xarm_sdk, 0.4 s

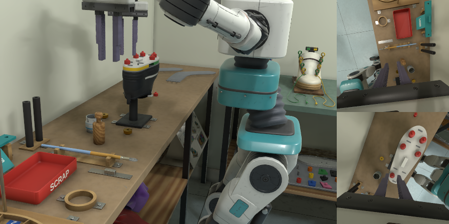R 451 88 262, 0 -1 -100, -96 -29 0, 30. L 396 363 296, 0 0 -100, 100 0 0, 30. Base. Camera -19 1282 485, 24 -91 -32, -96 -27 4
right.set_servo_cartesian([450.6, 87.6, 262.4, 179.8, -0.3, -73.1])
right.set_gripper_position(196)
left.set_servo_cartesian([396.3, 363.1, 296.1, -180.0, 0.1, 89.7])
left.set_gripper_position(199)
base.move(0.0, 0.0, 0.0)

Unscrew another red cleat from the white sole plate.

right.set_servo_cartesian([450.8, 89.6, 255.0, 180.1, 0.0, -73.9])
left.set_servo_cartesian([396.2, 362.8, 296.2, -180.0, 0.2, 89.7])
base.move(0.1, 0.0, 0.0)
